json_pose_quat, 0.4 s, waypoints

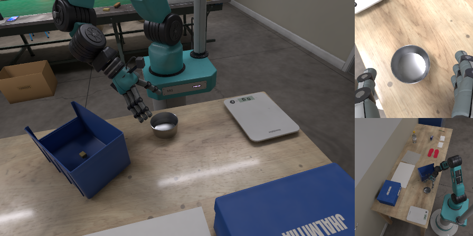R 359 -106 982, 30 59 -75, 89 -45 0, 106, tips 0 -60 123, 19 60 124, 0 60 124, -19 60 124. Camera 869 -121 1360, -74 13 -66, 22 97 -5
{"arm": {"position": [0.359, -0.106, 0.982], "rotation": [0.184, -0.797, -0.490, -0.301], "gripper": 0.106, "thumb": [0.000, -0.060, 0.123], "index": [0.019, 0.060, 0.124], "middle": [0.000, 0.060, 0.124], "ring": [-0.019, 0.060, 0.124]}}

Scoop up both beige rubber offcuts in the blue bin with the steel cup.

{"arm": {"position": [0.359, -0.095, 0.946], "rotation": [0.236, -0.761, -0.463, -0.389], "gripper": 0.084, "thumb": [0.000, -0.043, 0.127], "index": [0.019, 0.051, 0.126], "middle": [0.000, 0.051, 0.126], "ring": [-0.019, 0.051, 0.126]}}
